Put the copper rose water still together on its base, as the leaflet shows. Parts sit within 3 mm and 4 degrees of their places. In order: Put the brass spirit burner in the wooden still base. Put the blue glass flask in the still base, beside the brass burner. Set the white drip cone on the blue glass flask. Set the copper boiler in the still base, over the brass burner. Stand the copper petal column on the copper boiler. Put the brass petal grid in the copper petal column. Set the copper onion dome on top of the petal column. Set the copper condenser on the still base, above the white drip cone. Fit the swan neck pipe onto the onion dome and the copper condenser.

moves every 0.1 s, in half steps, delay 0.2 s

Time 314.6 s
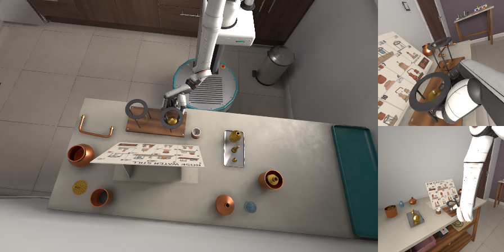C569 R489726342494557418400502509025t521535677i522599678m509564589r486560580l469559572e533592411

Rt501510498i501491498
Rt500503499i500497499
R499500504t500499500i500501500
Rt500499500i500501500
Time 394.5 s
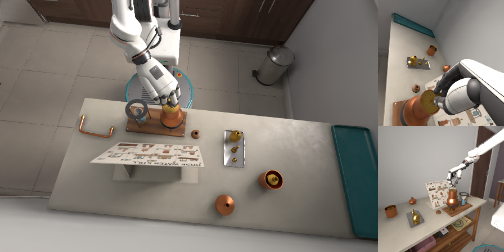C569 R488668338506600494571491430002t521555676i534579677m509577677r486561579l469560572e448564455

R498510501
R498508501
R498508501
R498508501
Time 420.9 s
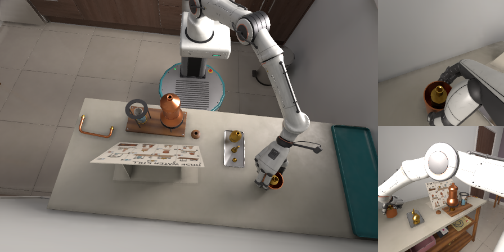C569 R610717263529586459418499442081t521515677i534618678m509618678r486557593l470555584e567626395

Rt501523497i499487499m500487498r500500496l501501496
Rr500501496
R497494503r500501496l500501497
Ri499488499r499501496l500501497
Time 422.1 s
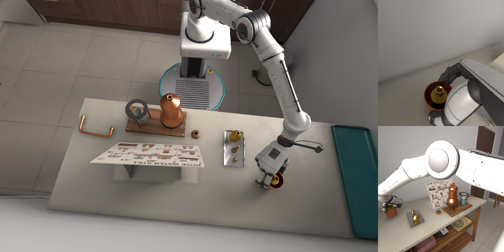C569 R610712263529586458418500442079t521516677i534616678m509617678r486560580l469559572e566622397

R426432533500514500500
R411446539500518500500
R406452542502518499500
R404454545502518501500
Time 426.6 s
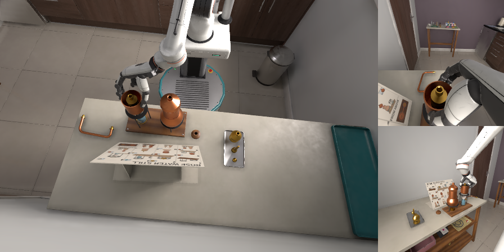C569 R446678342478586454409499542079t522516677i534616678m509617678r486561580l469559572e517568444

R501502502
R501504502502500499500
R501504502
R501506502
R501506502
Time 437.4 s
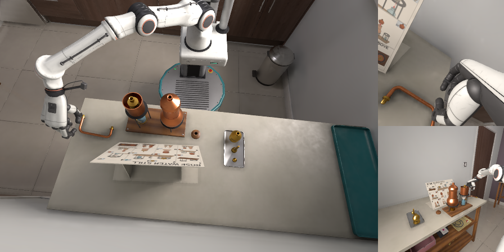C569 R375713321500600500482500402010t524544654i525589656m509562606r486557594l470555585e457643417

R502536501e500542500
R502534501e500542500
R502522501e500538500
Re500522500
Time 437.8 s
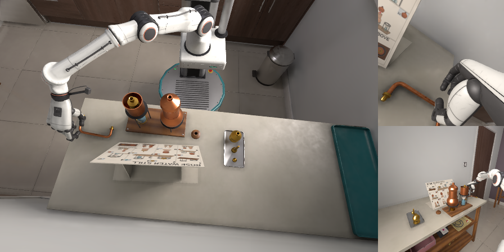C569 R375721321500600500482500402010t524544654i525589656m509562606r486557594l470555585e458651417

hold
hold
hold
hold
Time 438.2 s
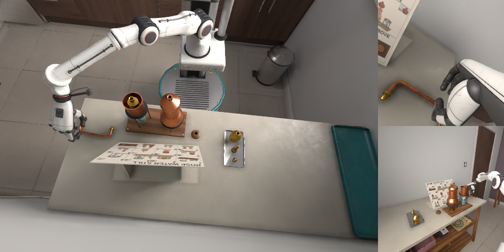C569 R375722321500600500482500402010t524544654i525589656m509562606r486557594l470555585e458654417

R513518501
R525538499
R533550499
R531548500
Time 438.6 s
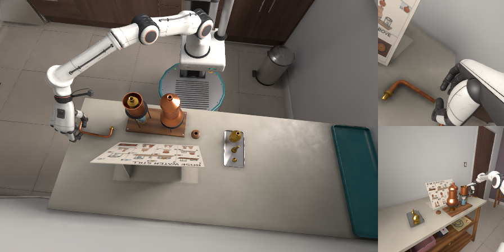C569 R378728320500600500482500402010t524544654i525589656m509562606r486557594l470555585e459651417

R523542500
R513532501
R504516501
hold
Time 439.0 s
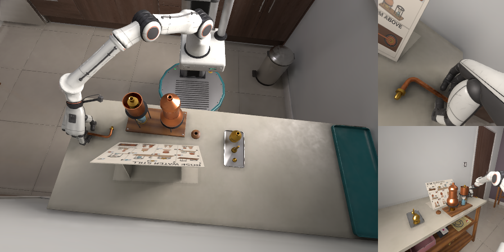C569 R382737320500600500482500402010t524544654i525589656m509562606r486557594l470555585e461648417

hold
Ri499501501
hold
R502500501
hold
Rt500503500i500498501
Rt500505500i500496500
Ri501495500
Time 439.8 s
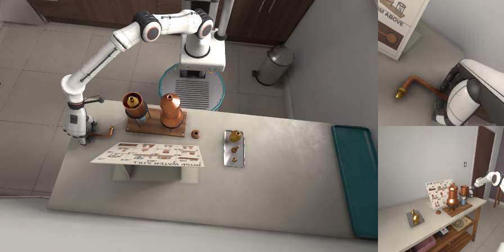C569 R382737320500600500482500402009t524544655i525589656m509562606r486557594l470555585e461648417

Rt500503500i501495500
Rt500502500i500496500
Rt500503500i500496501
Rt500503500i500496501
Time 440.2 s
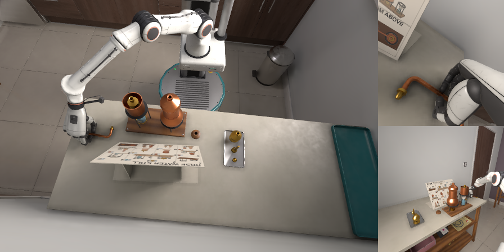C569 R382737320500600500482500402002t524549655i526583656m509562606r486557594l470555585e461648417

Rt500504500i500496501
Rt500501499i500498499m500500499r500500499l500500499
Rt501507496i501493496m500500496r500501496l501501497
Rt502512493i503488493m500499495r500500496l501501496
Rt502513493i503488493m500500495r500500496l501501496
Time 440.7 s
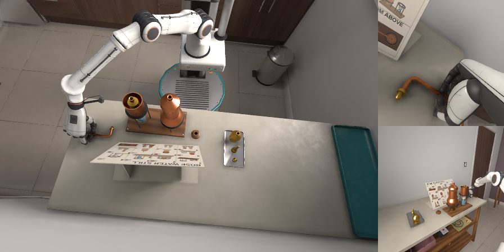C569 R382737320500600500482500402000t524551655i526580656m509562605r486557593l470555585e461648417

Rt501514494i502487494m500500495r500500496l501501496
Rm500500496r500500496
Rm500500496r500501496l500501497
Rt502513494m500500496r500501496l500500497
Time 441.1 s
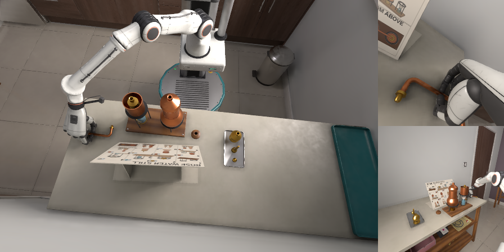C569 R382737320500600500482500402000t524553653i526579655m509562598r486557588l470557579e461648417

Rm500500496r500501496l500501497
Rm500500496r499501496l500501497
hold
R501496502t503513494m500502498r499502498l500501498
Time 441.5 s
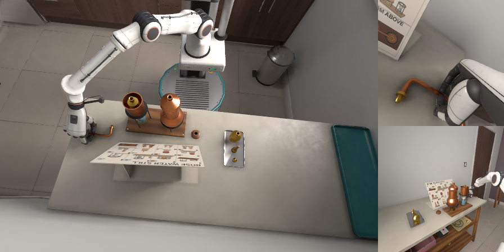C569 R382737320500600500482500402000t524553654i526579656m509562592r486558582l470558575e461648417

R501484502
R501470502
R502458501m500501499r500502499
R505450503
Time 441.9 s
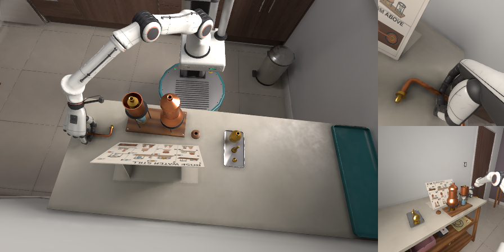C569 R382734320500600500482500402000t525553654i526579656m509563590r486560580l469559573e461647417

R512432507495498495500
R520416513487496491500
R529404523480494487500
R536400527474492482500
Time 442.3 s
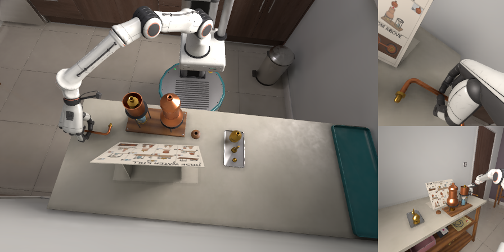C569 R383723320502600497483497401000t525553654i526579656m509564589r486561580l469559573e463640420

R541400530470490481500
R544406532468490482500
R546406531466492482500
R546410531466492482500
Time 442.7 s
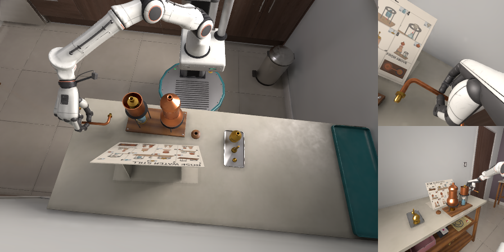C569 R392703325513597478488479403000t525553654i526579656m509564589r486561580l469559573e467627430

R548416531466492482500
R550418530465494485500
R553422527463496487500
R558430523462498490500
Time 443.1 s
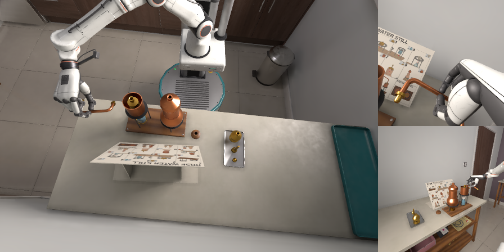C569 R403683330524586455489456411000t525553654i526579656m509564589r486561580l469559573e473617439

R561440519463500494500
R564446516464502495500
R566452513462506498500
R566454513463508500500
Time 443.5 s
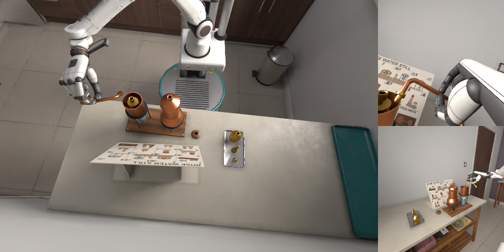C569 R417667333527567431487431428000t525553654i526579656m509564589r486561580l469559573e483608446

R567456511465508501500
R569458510465510501500
R569460508466510503500
R571460508464512504500
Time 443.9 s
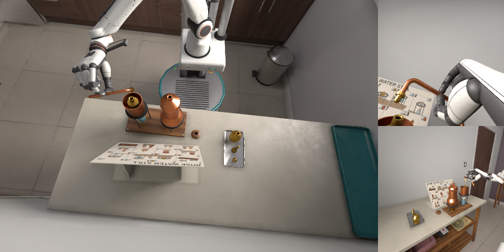C569 R431656335520546413483415451000t525553654i526579656m509564589r486561580l469559573e494602451

R571460508464512504500
R571460508466514503500
R572462505466514503500
R574464505466514505500
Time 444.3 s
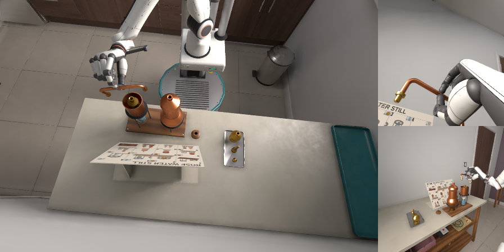C569 R445646336508522403482404477000t525553654i526579656m509564589r486561580l469559573e504598453

R572470505468516505500
R568480506470516504500
R555506504476512504500
R538534502482508503500
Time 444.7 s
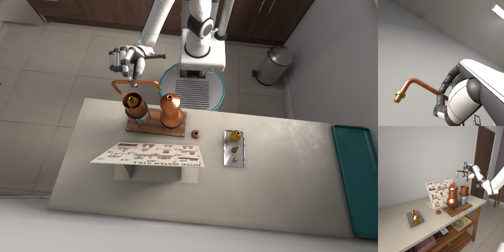C569 R460638338495499400484401501000t525553654i526579656m509564589r486561580l469559573e510597453

R518546499490504503500
R506544498
R502524499
R500508500
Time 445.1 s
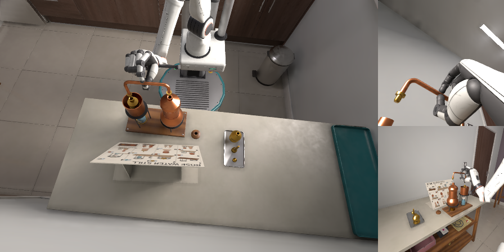C569 R464645338490492401487401510000t525553654i526579656m509564589r486561580l469559573e506600445

Ri503487492
hold
hold
R501500502504496501500
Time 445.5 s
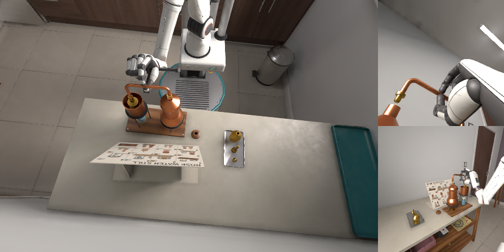C569 R464647338491491401487401510000t525553654i527578656m509564589r486561580l469559573e505600443

R499502502508494500500
R497504505509494502500
R499508504509494502500
R501510502
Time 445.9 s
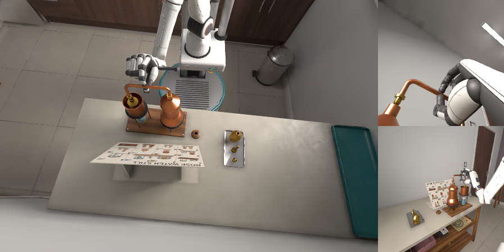C569 R464648338494496400487401505000t525553654i527578656m509564589r486561580l469559573e505600445

R501510502
R501510502
R501510502
R500510500
